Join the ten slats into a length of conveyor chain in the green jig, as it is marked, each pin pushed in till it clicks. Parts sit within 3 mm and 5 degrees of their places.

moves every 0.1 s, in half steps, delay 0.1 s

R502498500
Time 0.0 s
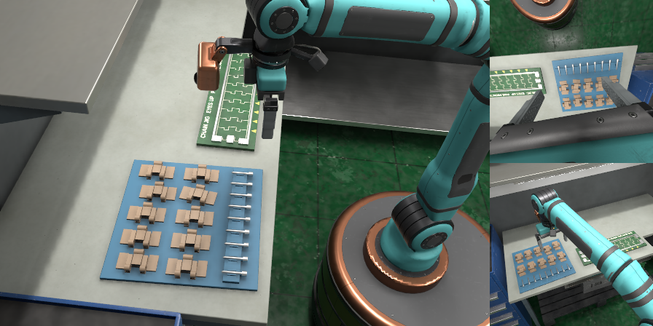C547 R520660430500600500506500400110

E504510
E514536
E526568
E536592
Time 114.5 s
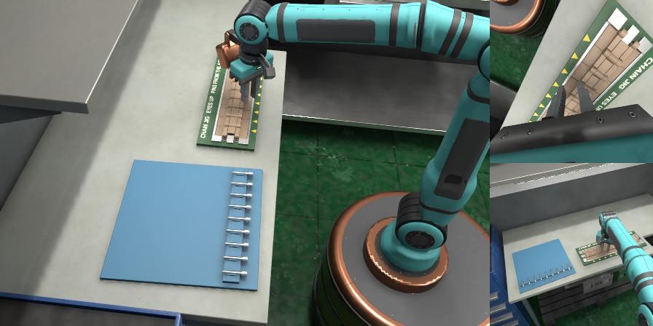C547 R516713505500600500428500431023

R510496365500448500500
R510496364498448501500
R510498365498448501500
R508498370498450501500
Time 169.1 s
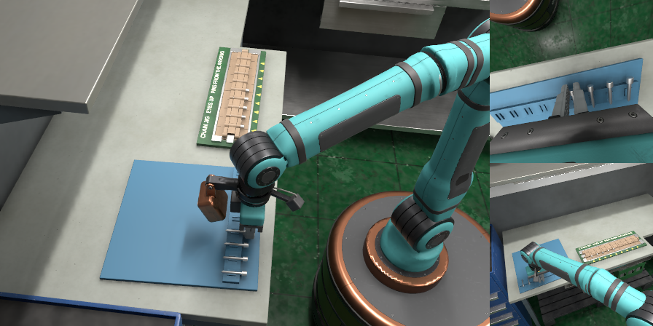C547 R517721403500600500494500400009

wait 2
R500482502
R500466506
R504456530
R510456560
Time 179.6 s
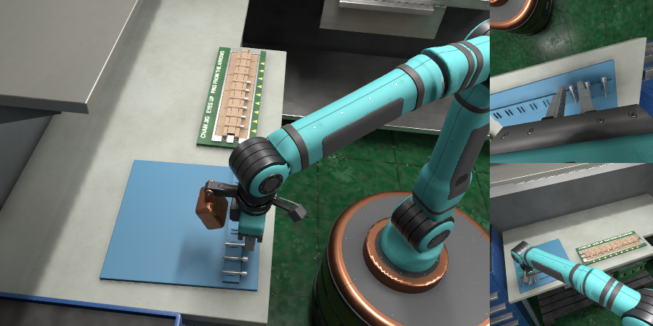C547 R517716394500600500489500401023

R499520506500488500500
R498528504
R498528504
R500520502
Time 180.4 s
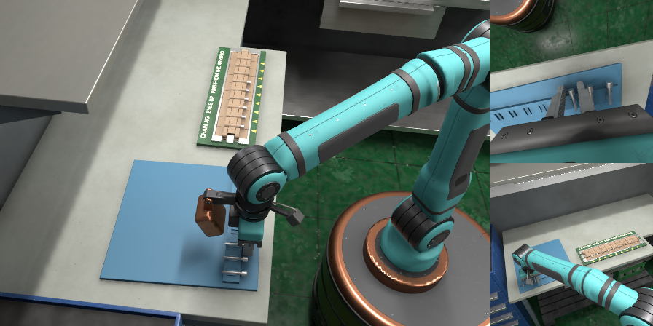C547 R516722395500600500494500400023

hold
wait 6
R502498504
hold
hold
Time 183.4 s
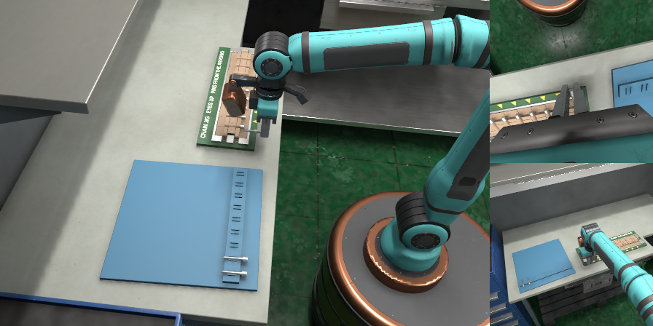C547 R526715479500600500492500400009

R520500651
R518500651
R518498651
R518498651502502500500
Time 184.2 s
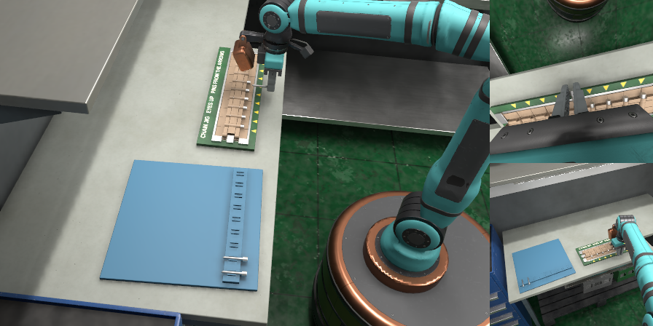C547 R531715525500600500491500400009

R499526604
R492532571
R491526537
hold
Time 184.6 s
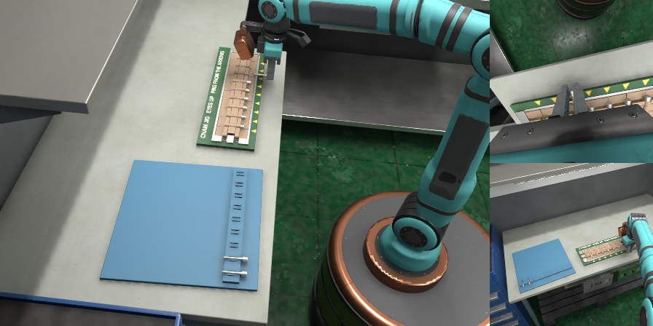C547 R531720541500600500491500400009

hold
hold
R500498500
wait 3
R502496496
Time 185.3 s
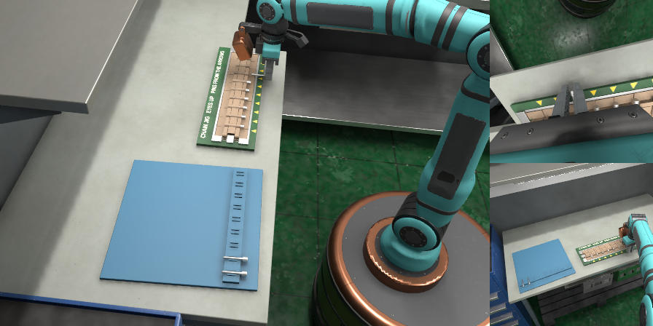C547 R530721543500600500491500400009

hold
hold
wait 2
R496498498500498500500
R490498499
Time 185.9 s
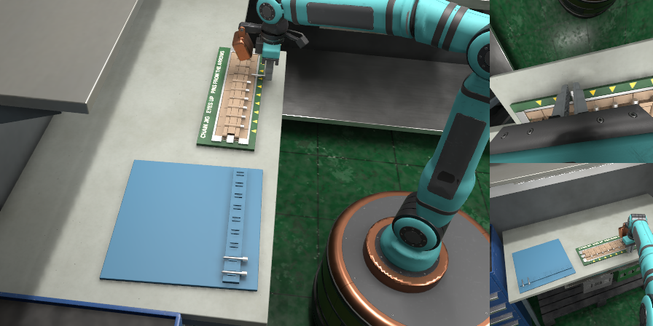C547 R530721542500600500491500400009

R482498500
R478498500500498500500
R472496500
R466496501
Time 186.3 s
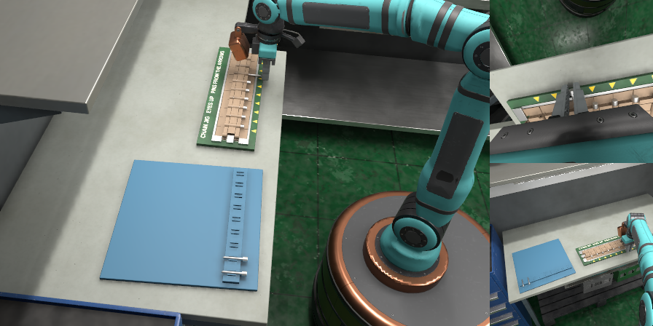C547 R527721542500600500492500400009

R462498503
R460498503
R466498503
R472498500
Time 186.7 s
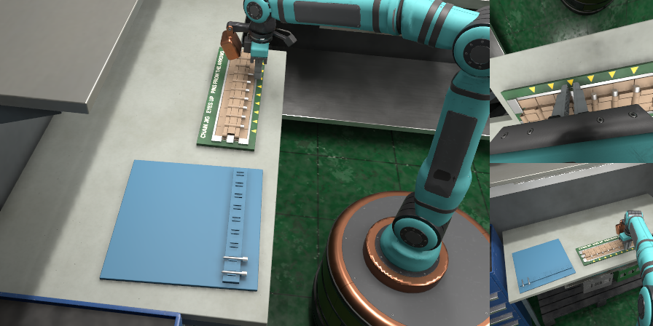C547 R522721543501600500493500400009

R478498500
R480498499
hold
hold
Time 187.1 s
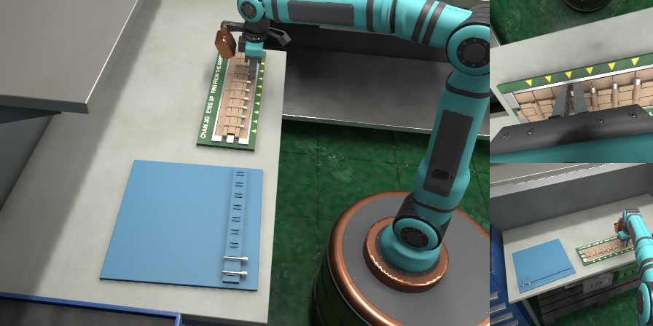C547 R518721543501600500493500400009

hold
hold
R500498498
R504498498
R506498498
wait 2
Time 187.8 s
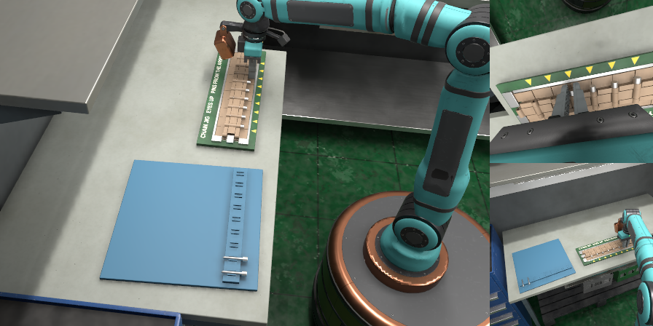C547 R518721543501600500492500400009

R504498498500500500514
hold
hold
hold
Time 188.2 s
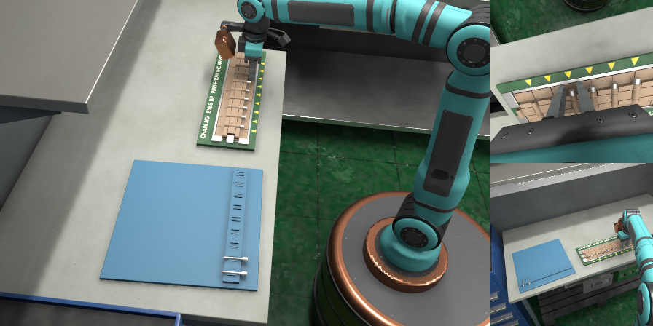C547 R518721543500600500493500400023

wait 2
R502480498
R502464494
R502454470
R501456438
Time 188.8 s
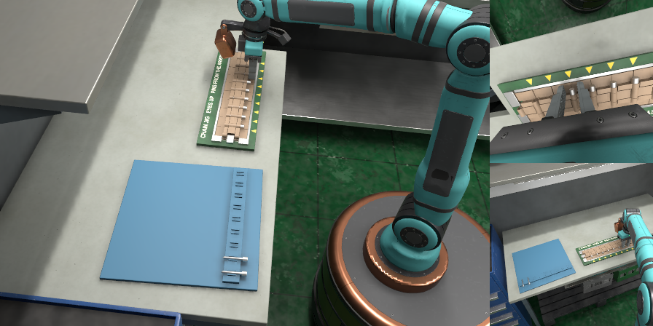C547 R518719543501600500493500400023

R500468400
R500480370
R501488354
R501494346498502500500
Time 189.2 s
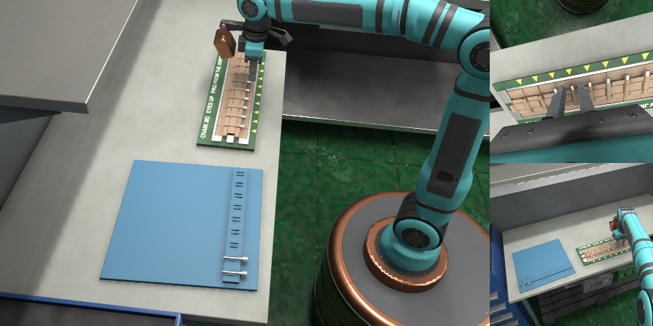C547 R518714531501600500493501400023

R500496344
R500498342
R499498342
R499498342
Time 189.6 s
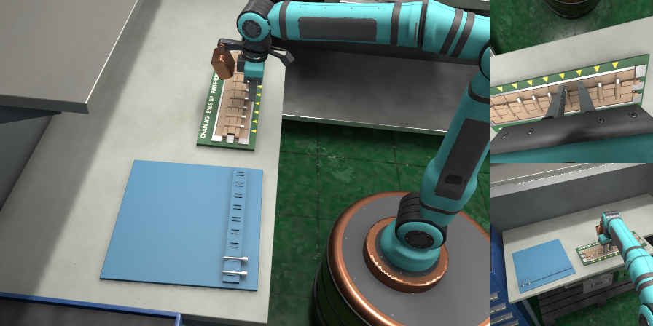C547 R518713507501600500492500400023

R499498342
R499498342498502502500
R501498339
R500498339
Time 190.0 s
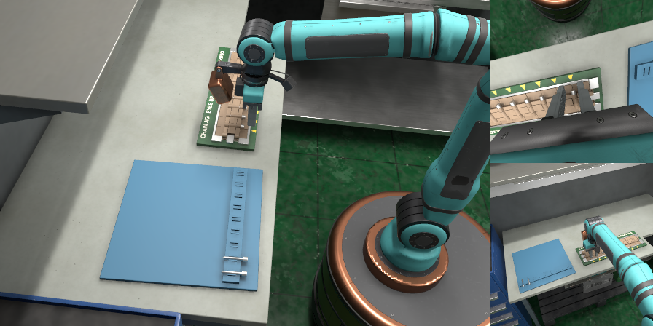C547 R517713483501600500492500400023

R500498341
R500498341
R500498341498502500500
R500498341
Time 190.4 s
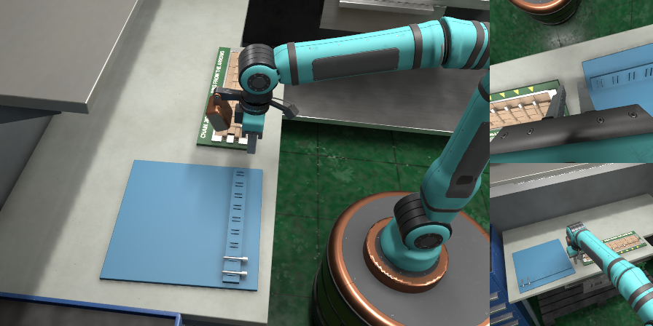C547 R517713458500600500491500400023

R499498341
R499498341
R499498341498502500500
R498498341
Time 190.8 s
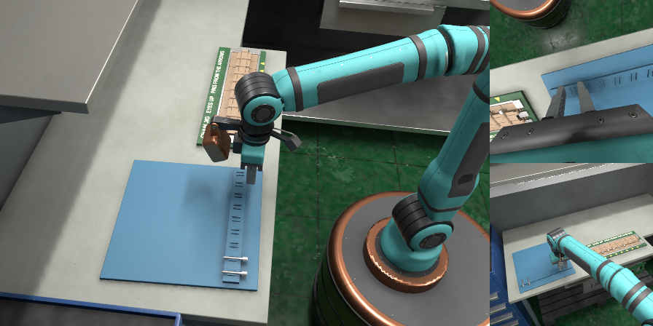C547 R517713434500600500490500400023

R498498341
R498500341
R498500343
R498504351498502500500
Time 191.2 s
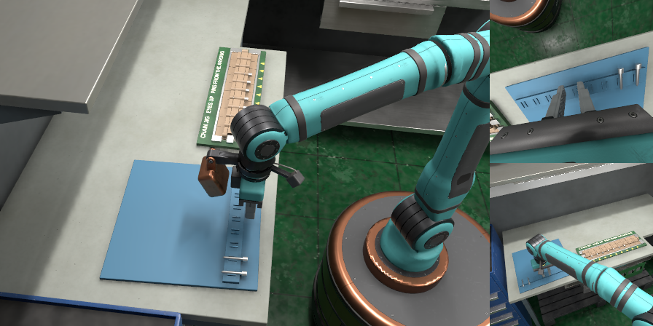C547 R516713409500600500489500401023

R499512379
R501518411
R500516450
hold
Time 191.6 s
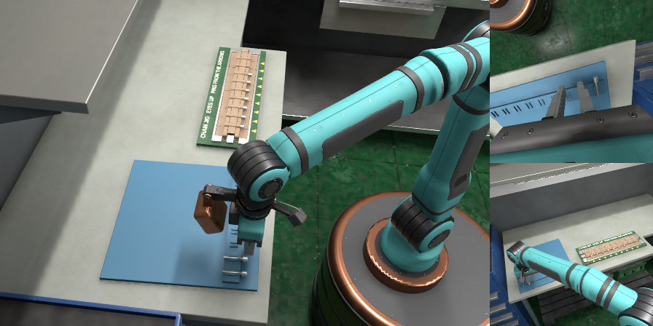C547 R516715389500600500489500401023

R501502492
hold
hold
hold
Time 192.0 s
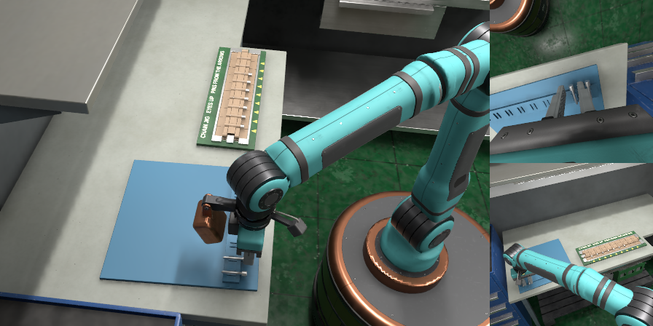C547 R516716386500600500489500401023

hold
hold
R502498504
R503498506
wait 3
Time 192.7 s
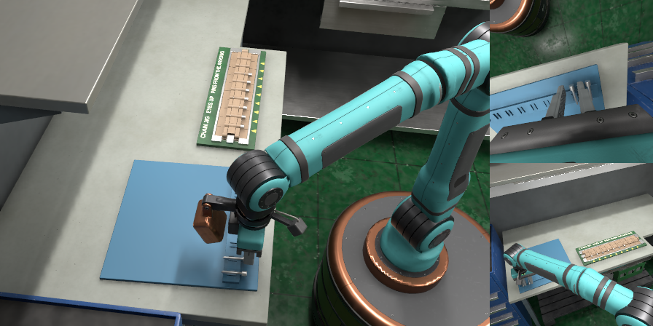C547 R516716386500600500489500401023

hold
R500508504500494500500
R498518504500488500500
R498528504
R498528502
R500520502
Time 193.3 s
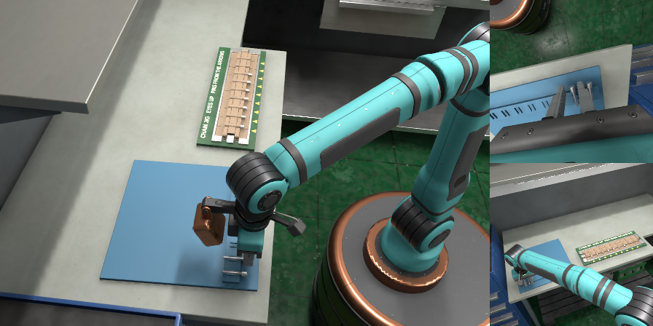C547 R516719387500600500493500400023

hold
hold
hold
R502498502500500502477
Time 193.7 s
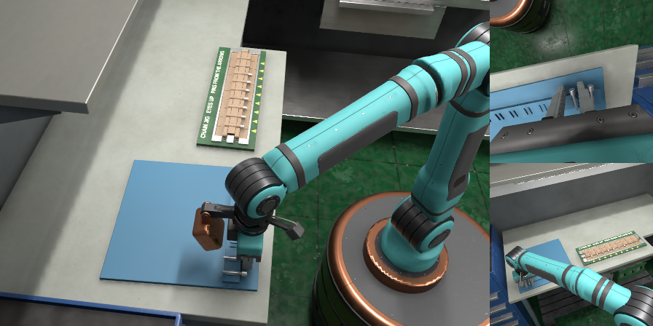C547 R516722387500600500494500400023

hold
hold
hold
hold
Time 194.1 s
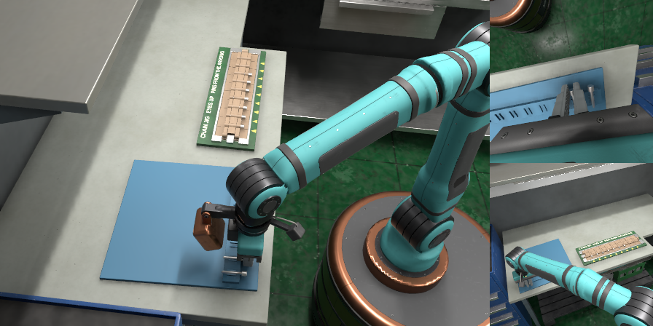C547 R516722387499600500494500400009

hold
R502480502
R502466508
R504454530
R508456562
R512466597
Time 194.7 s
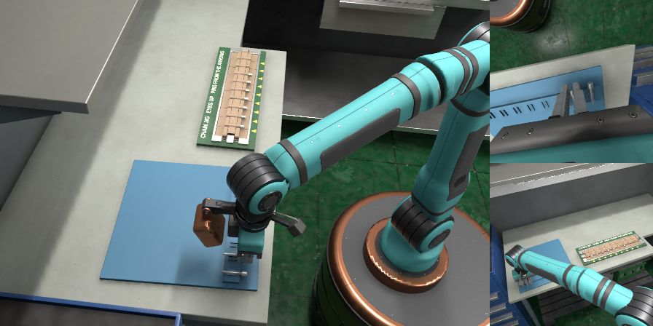C547 R516718387499600500494500400009

R516480627
R519490645
R519496653
R520498655
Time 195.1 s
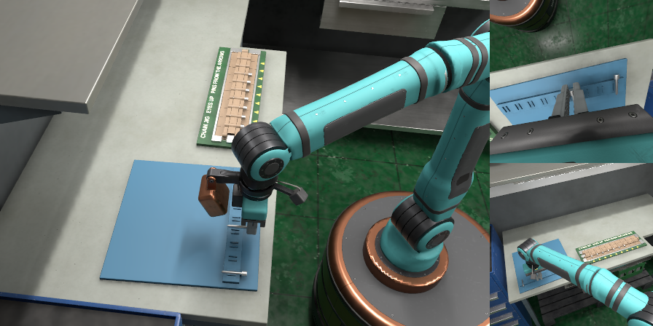C547 R517714404499600499494499400009

R520500655502502500500
R520500657
R520498657
R521498657
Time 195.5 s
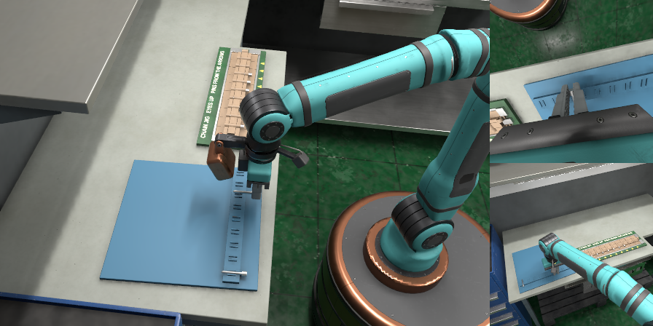C547 R520714428499600499493499400009

R521498657
R521500657
R519500657
R519500657
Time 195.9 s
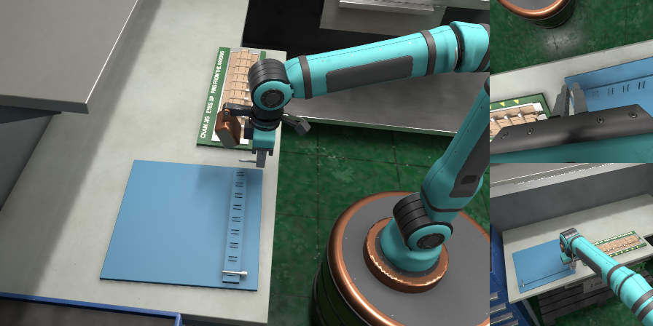C547 R523714452499600499493499400009

R519500655502502500500
R519500655
R519500657
R520500657
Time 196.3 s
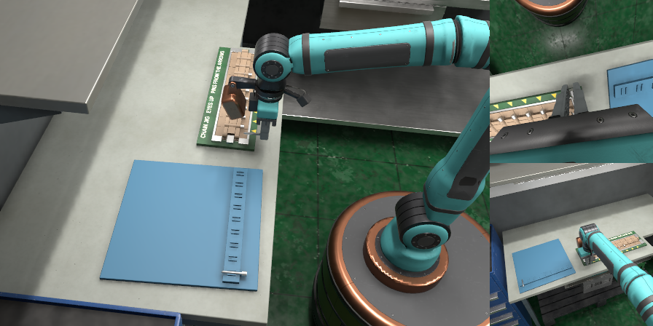C547 R526715476499600499492499400009

R520500657
R521498657
R521498657
R521500657
